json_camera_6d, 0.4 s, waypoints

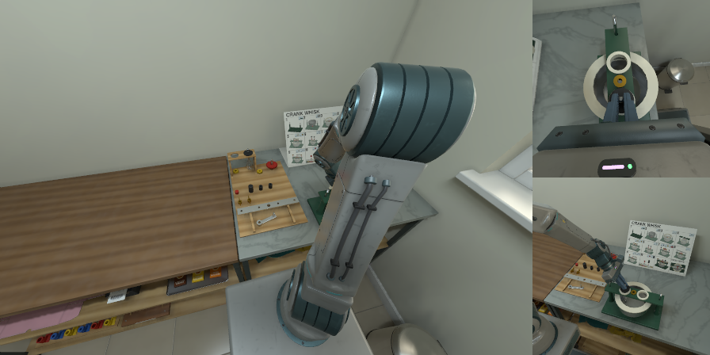R 314 38 698, 56 49 67, 22 70 -68, 9. Base. Head -14 46. Camera 697, 0 -70 -72
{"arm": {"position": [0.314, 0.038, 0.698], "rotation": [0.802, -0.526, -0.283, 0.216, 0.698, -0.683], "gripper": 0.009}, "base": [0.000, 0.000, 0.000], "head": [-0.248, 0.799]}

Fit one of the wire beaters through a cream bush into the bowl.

{"arm": {"position": [0.314, 0.044, 0.704], "rotation": [0.806, -0.521, -0.279, 0.216, 0.699, -0.682], "gripper": 0.000}, "base": [0.000, 0.000, 0.000], "head": [-0.248, 0.798]}
